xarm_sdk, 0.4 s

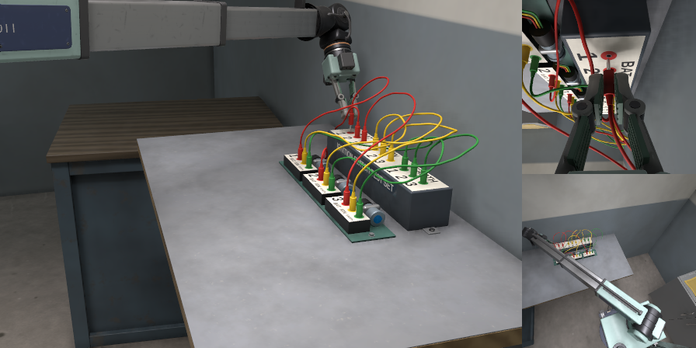R 899 435 123, 0 -57 -82, 100 0 0, 11. Base. Camera 343 -805 478, 25 90 -35, 96 -27 0
arm.set_servo_cartesian([899.1, 435.3, 123.3, 179.8, 34.6, 89.7])
arm.set_gripper_position(94)
base.move(0.0, 0.0, 0.0)

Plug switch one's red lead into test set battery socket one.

arm.set_servo_cartesian([899.9, 434.5, 111.9, 179.2, 34.7, 89.4])
arm.set_gripper_position(0)
